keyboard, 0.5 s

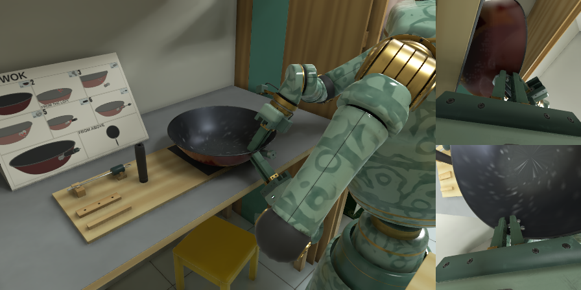R 99 439 750, -51 85 -12, 51 42 75, 9. L 105 461 727, -55 -56 62, 17 -80 -57, 12. Base. Camera 537, 0 50 87, 100 -1 0

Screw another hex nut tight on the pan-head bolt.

R> x2 L> d1 f1 w1 i6 e6 l6 x12
